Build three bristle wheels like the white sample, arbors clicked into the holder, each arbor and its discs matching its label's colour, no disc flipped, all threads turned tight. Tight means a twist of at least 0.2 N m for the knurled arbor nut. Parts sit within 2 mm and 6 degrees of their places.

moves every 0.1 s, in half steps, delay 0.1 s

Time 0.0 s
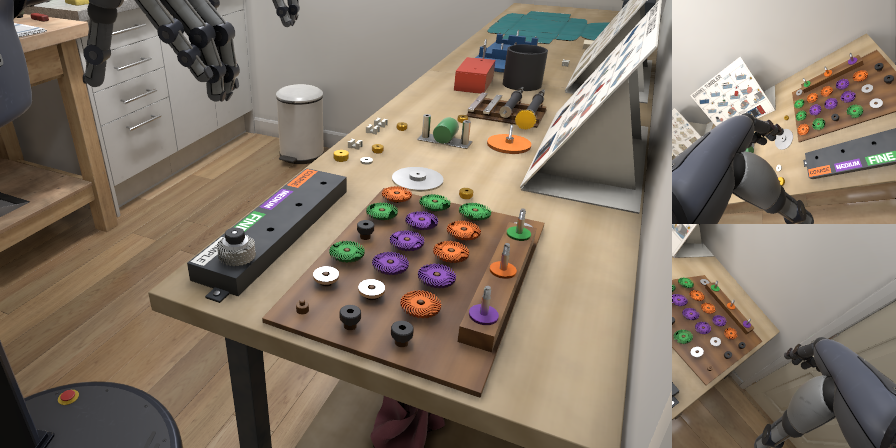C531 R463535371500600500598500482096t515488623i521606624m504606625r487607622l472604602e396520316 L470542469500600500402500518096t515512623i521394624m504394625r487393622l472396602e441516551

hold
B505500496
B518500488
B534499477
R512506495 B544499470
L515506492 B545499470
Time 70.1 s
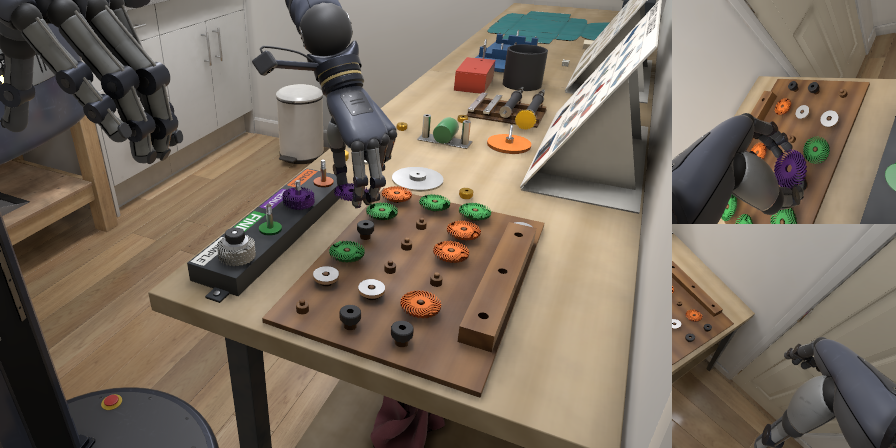C531 R458535344500600500596500471096t515488623i521606624m504606625r487607622l472604602e382523301 L505593434501600500454500589043t515485625i524427625m506427626r490459557l479460552e477531533

L419504575
L439510556
L461518535
L483516516
hold
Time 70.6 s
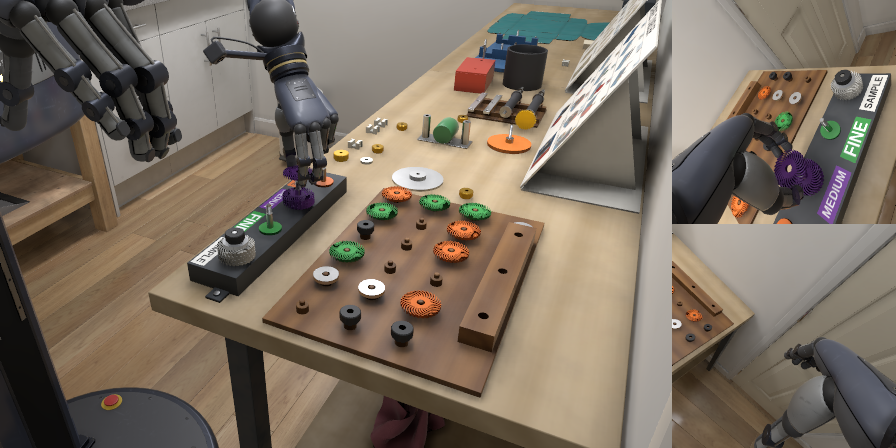C531 R458534344500600500596500471096t515488623i521606624m504606625r487607622l472604602e382523301 L487595451500600500454500589043t515485625i524427625m506427626r490457556l478459551e463532550

hold
L500500500
hold
L501502498
L503504497
hold
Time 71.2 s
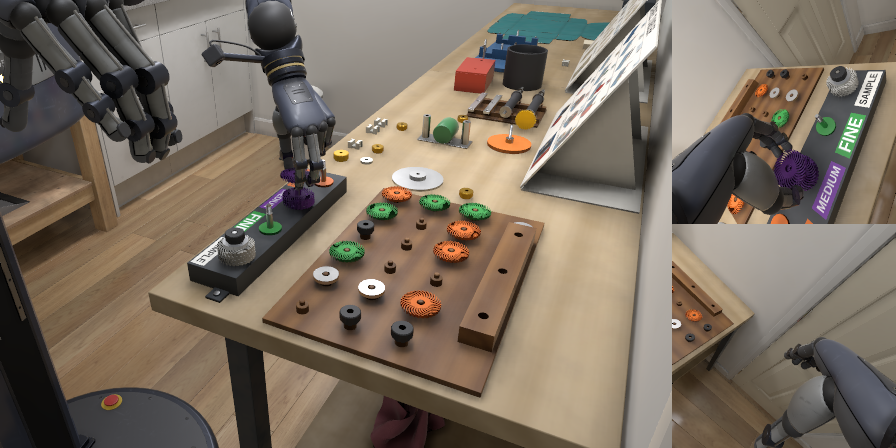C531 R458535344500600500596500471096t515488623i521606624m504606625r487607622l472604602e382523301 L487596451500600500454500589043t515485625i524427625m506427626r490457556l478459551e463532551

L500504500
L500510500
L500516500
L500524500
L500528500
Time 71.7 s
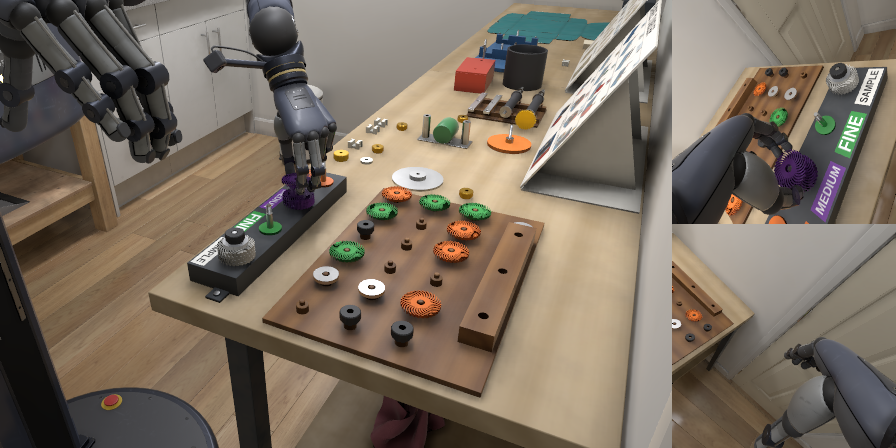C531 R458535344500600500596500471096t515488623i521606624m504606625r487607622l472604602e382523301 L487598451500600500454500589043t515485625i524427625m506427626r490457556l478459551e463533550

L500524500
L500512500
hold
hold
Lt500493499i499503500m500504499
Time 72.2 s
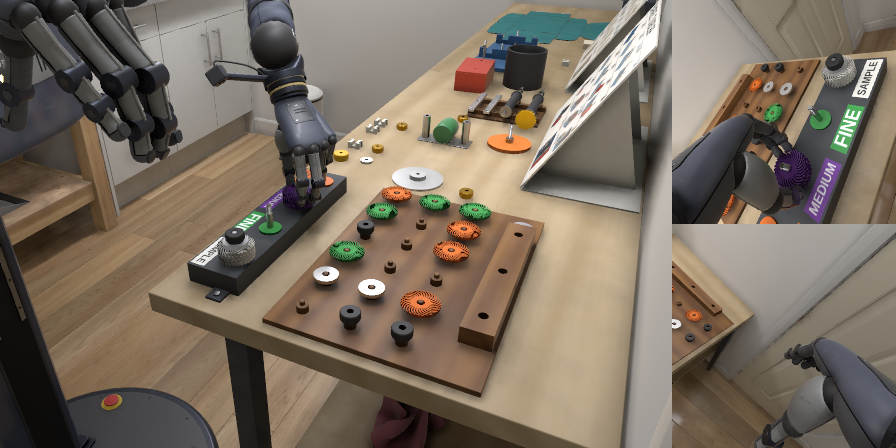C531 R458535344500600500596500471096t515488623i521606624m504606625r487607622l472604602e382523301 L487603451500600500454500589043t515485625i524427625m506427626r490457556l478459551e464535550

Lt500498500i500501500m500501500
L500500500500502500500t500501500i500499500m500499500
Lt500502500i500498500m500498500
L500496500t500503500i500497500m500497500
L500490500500498500500t500504500i500496500m500496500
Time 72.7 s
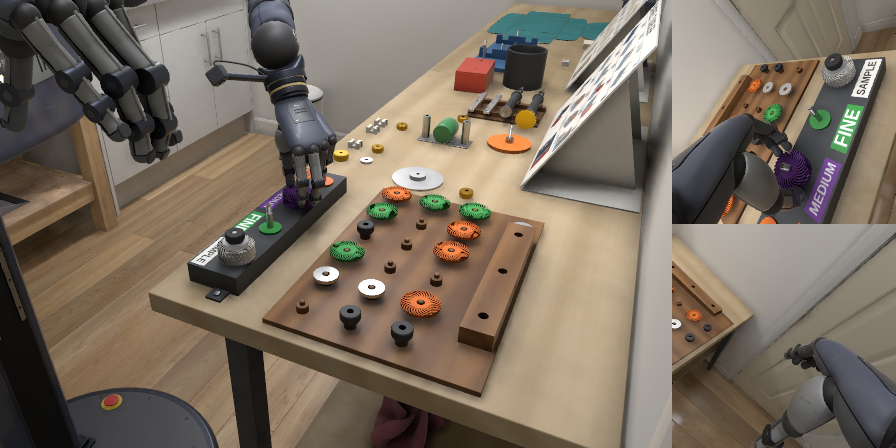C531 R458535344500600500596500471096t515488623i521606624m504606625r487607622l472604602e382523301 L487603451500600500455500589047t514487625i524425626m506425626r490457556l478459551e464535550

L500478500t500508500i500489500m500489500r500500503l500500503
L502470501t501504500r500501504l500501503
L521462500r500502507l501502506
L544462498r500501504
L571476497r500499503l500500503e517484484
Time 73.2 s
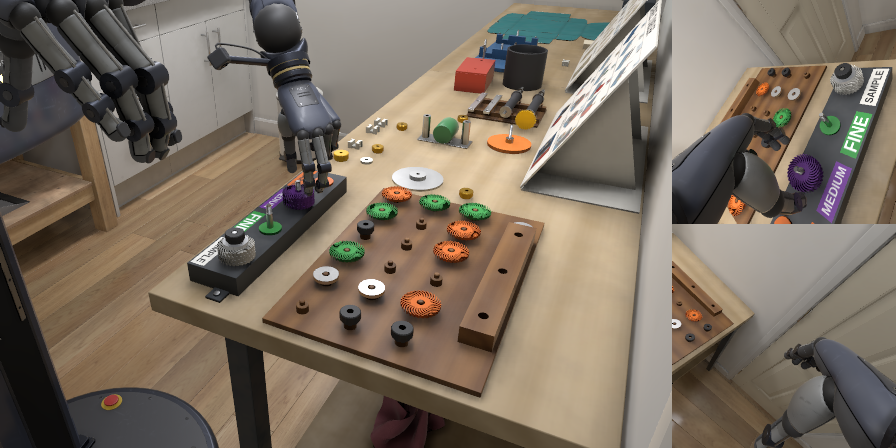C531 R458535344500600500596500471096t515488623i521606624m504606625r487607622l472604602e382523301 L490596451500600500454500589064t515493625i524414626m506414626r490459562l478460556e463533550

L592492496r500500502l500500502e525486476
L601502497r500500502
L596508497
L577528498r500501501l501500501
L556548499r500501501
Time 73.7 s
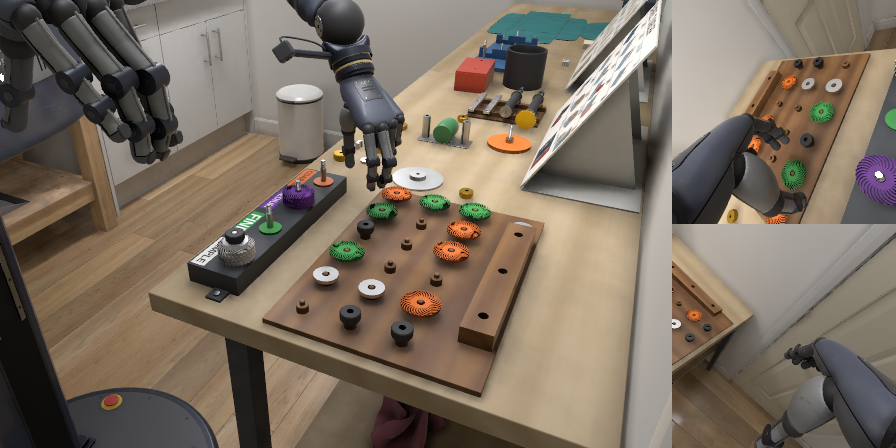C531 R458535344500600500596500471096t515488623i521606624m504606625r487607622l472604602e382523301 L514595450500600500454500589064t515493625i524414626m506414626r490459565l478461559e470531543

L529552500r500501501
L510544501
L500526500
hold
L500500500
